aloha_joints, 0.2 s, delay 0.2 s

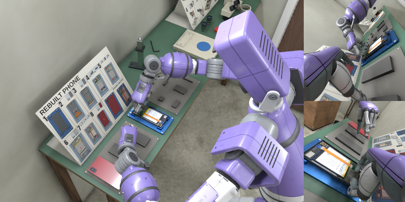R joints 85 15 -50 69 79 -77 -53, 563 12 17, 1 3 -100, 0 100 3, 8, tips 17 30 106, 18 63 107, 6 44 74, -10 40 66. L joints 60 69 -47 109 112 -25 -68, 520 193 58, 47 -27 -84, -31 84 -44, 55, tips 15 1 125, 15 -94 126, 6 -44 74, -10 -40 66. Torso joints 407. Base. Camera 87 708 1159, 32 -52 -79, -85 -53 0
[1.045, 1.202, -0.820, 1.899, 1.950, -0.441, -1.186, 0.58, 0.015, 0.001, 0.125, 0.015, -0.094, 0.126, 0.006, -0.044, 0.074, -0.010, -0.040, 0.066, 1.476, 0.271, -0.881, 1.199, 1.380, -1.345, -0.927, 0.09, 0.017, 0.030, 0.106, 0.018, 0.063, 0.107, 0.006, 0.044, 0.074, -0.010, 0.040, 0.066, 0.407, 0.000, 0.000, 0.000]

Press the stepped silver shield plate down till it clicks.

[1.047, 1.198, -0.820, 1.893, 1.951, -0.445, -1.188, 0.58, 0.015, 0.001, 0.125, 0.015, -0.095, 0.126, 0.006, -0.044, 0.074, -0.010, -0.040, 0.066, 1.459, 0.260, -0.886, 1.165, 1.374, -1.327, -0.956, 0.09, 0.017, 0.030, 0.106, 0.018, 0.063, 0.108, 0.006, 0.044, 0.074, -0.010, 0.040, 0.066, 0.407, 0.000, 0.000, 0.000]
